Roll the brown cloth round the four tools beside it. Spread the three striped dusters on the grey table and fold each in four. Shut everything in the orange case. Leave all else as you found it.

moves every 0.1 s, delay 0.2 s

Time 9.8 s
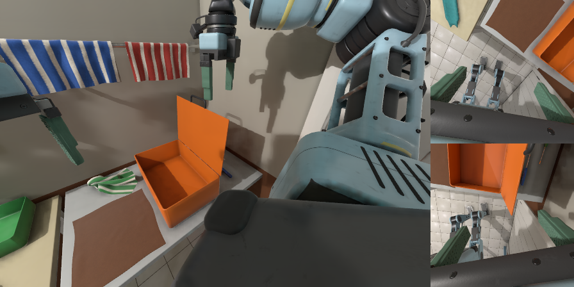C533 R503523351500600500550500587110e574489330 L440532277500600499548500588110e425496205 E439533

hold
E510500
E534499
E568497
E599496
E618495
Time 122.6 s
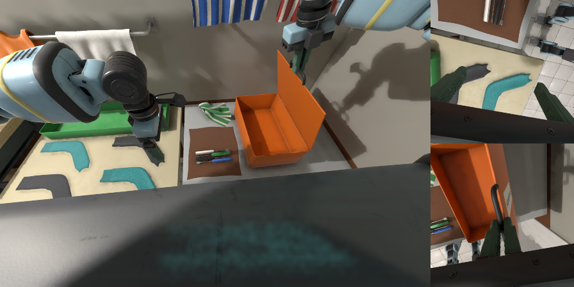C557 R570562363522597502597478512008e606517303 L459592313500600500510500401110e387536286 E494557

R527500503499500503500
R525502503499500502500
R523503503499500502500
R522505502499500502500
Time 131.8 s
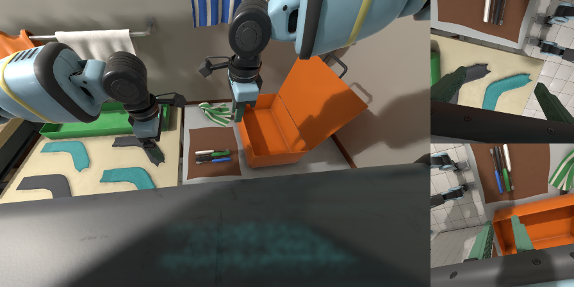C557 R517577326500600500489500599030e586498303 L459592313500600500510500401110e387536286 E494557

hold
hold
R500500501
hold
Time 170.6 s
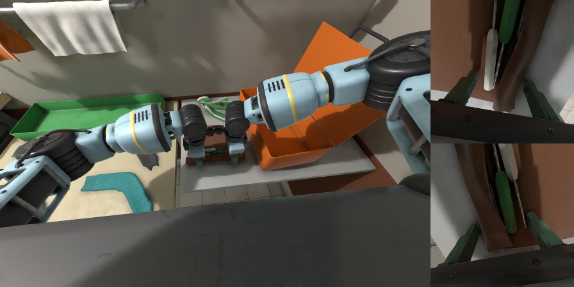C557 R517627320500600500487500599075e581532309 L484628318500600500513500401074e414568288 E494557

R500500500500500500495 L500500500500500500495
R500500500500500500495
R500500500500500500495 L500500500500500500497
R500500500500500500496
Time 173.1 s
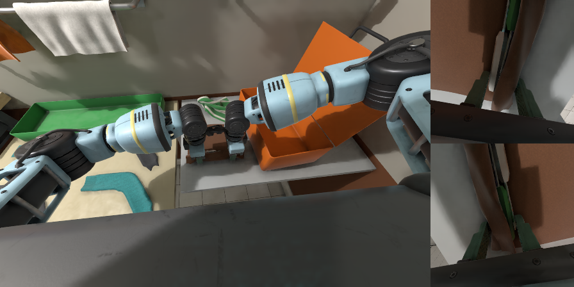C557 R517627321500600500487500599041e581532309 L484628318500600500513500401042e414568288 E494557

R500500500501500500495
L500500500500499500500
hold
R499500500
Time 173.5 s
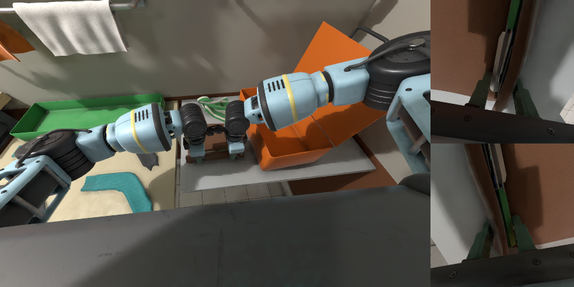C557 R517627321500600501487500599033e581532309 L484628318500600499513499401034e414568288 E494557

hold
L500501500500500500497
hold
hold
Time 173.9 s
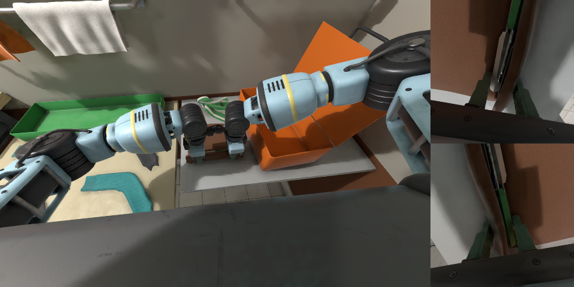C557 R517627321500600501487499599033e581532309 L484628318500600500513500401034e414568288 E494557

hold
hold
hold
R500500501500500500503 L500500501500500500504
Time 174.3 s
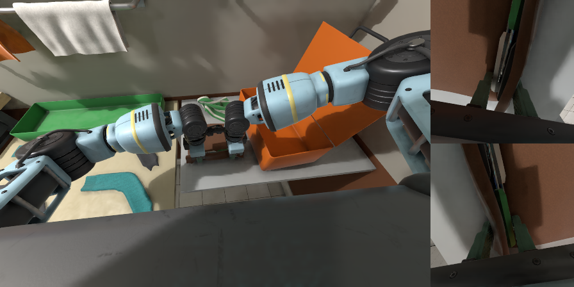C557 R517627321500600501487499599033e581532309 L484628318500600500514500401032e414568288 E494557

R500500502499500500511 L500499502500500500512
R500500503 L500499503
R500500504500500501508 L499499504500501500508
R500500504 L499499505
R500499504500500500505 L500499505500500500505
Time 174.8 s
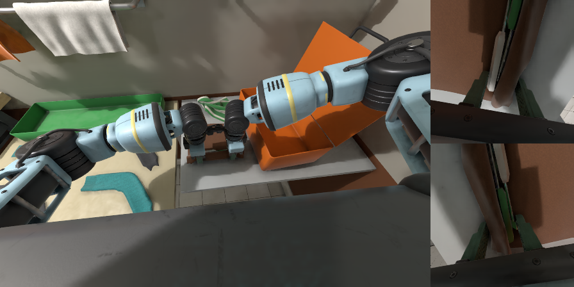C557 R517627322500600500487500599050e581533309 L484628319500600500513500401050e414568288 E494557

R499498504 L500498504
R499496503 L500496504
R500494503 L499494503
R500492503500500500503e499493500 L500492502500500500503
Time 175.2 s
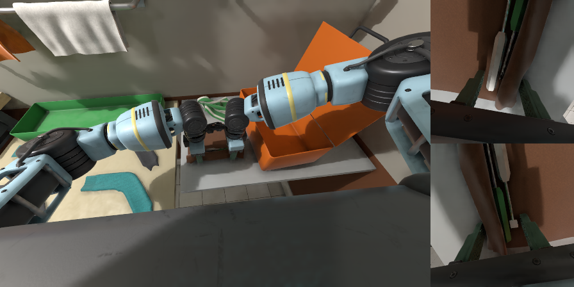C557 R517627324500600500487500599057e581532309 L484627321500600500513500401057e415567289 E494557

R500491503 L500491502
R499491502 L500491503
R500491503 L499492504
R500492504 L499493504
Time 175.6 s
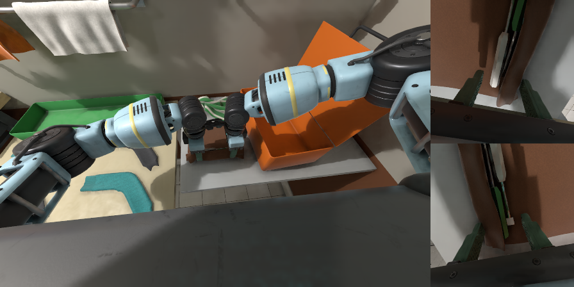C557 R517623325500600500487500599060e581529309 L484623322500600500513500401060e415565289 E494557

R499494505 L499493505
R499495506 L500494506
R499496508 L500496507
R499497508 L499498508
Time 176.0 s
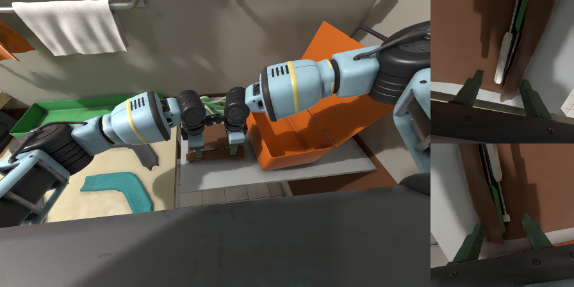C557 R516620327500600500487500599060e581528309 L483620324500600500513500401060e415564290 E494557

R499499508 L499499509
R499500509 L499499509
R499501508 L499500509
R499501508 L499501508
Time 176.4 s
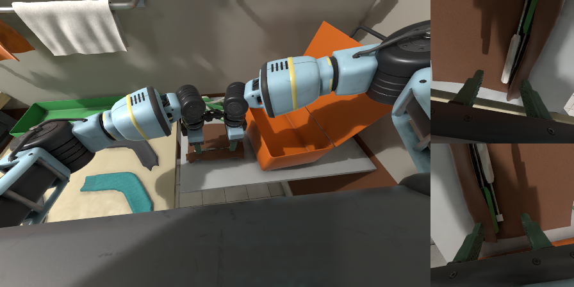C557 R516619330500600500487500599060e581529309 L483619328500600500513500401060e416563291 E494557

R498501509 L499502509
R499502509499500500500 L499502509e503495502
R499502509 L498502509
R499502508 L499501508
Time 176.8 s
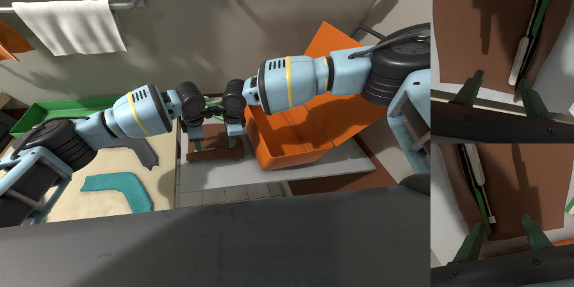C557 R515619334500600500487500599060e579530310 L482620332500600500513500401060e418562291 E494557

R499502506 L499501506
R499501505 L500501505
hold
hold
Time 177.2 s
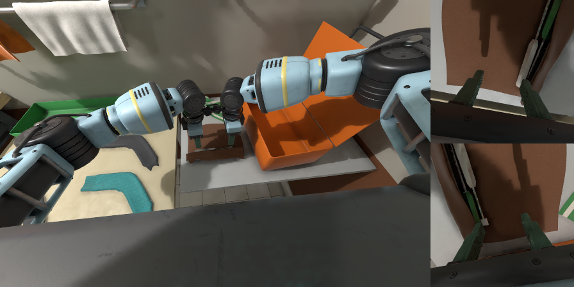C557 R515620337500600499487501599060e578532310 L482620335500600500513500401060e419562292 E494557

L499500500
hold
R501500501 L499500501
R502500505 L498501504
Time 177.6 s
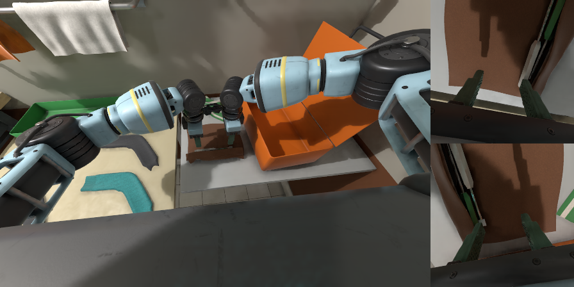C557 R515620338500600499487501599060e578532310 L482620335500600500513500401060e419562292 E494557

R504501510500500500497e499499500 L495501509500500500497
R507503516 L491502516
R508504521 L488503521501500500496
R510504524 L487504522
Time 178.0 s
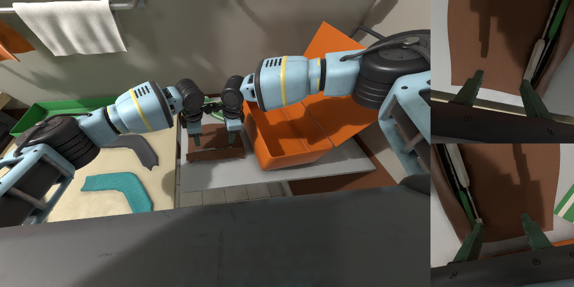C557 R516621341500600500487500599057e577532310 L480621338500600500513500401057e419561292 E494557

R509504523501500500497 L488504521
R507503518 L490503517
R505502512 L493502512
R503501506 L496501507
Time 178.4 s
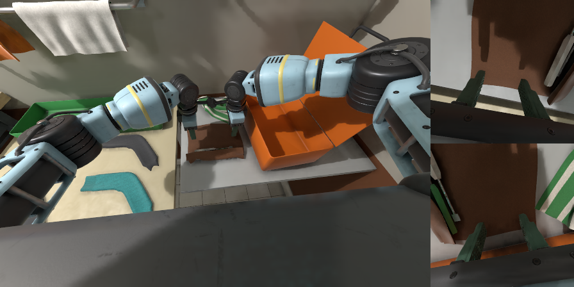C557 R520622351500600500487500599054e577536310 L475622347500600500513500401055e421561293 E494557

hold
hold
hold
R501502501 L500502500500500500497
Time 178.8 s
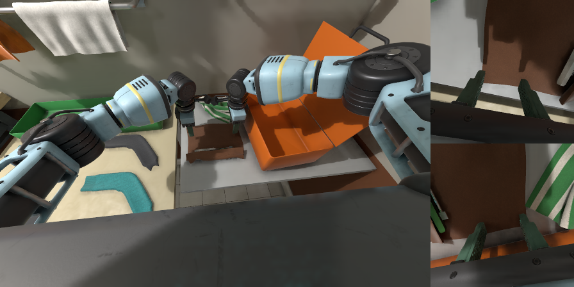C557 R521623353500600501487499599054e576536310 L473623350500600500513500401055e422560293 E494557

R502504502499501500497 L500505501500500500496
R503508503 L500508502
R504510503 L500510502
R504509502 L500509502
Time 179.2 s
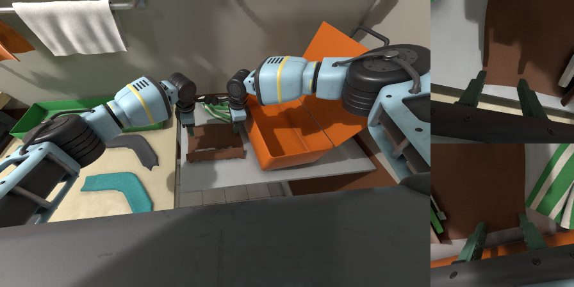C557 R522624354500600500488500599051e576538310 L473625350500600501513501401051e423561293 E494557

R503505502 L500506501
R502502501 L500503501
hold
R500501500
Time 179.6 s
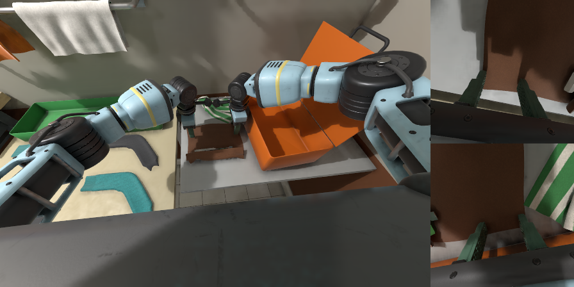C557 R523627355500600500487500599051e576540310 L473628351500600500513500401051e424563293 E494557

hold
hold
R500501500 L499501500
R500503500 L500503500
R500504500 L500504500
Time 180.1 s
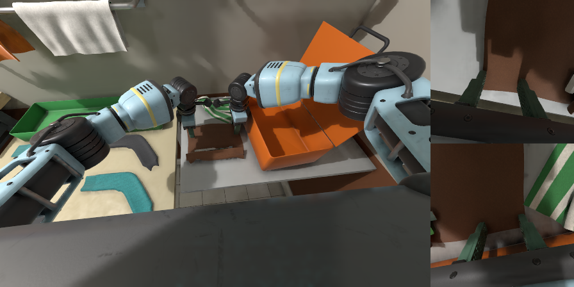C557 R523627355500600500487500599051e576540310 L473628351500600500513500401051e424563293 E494557

R500503500 L500504500
R500503500500500500497 L500503500
R500504500 L500504500499500500497
L500504500499500500496
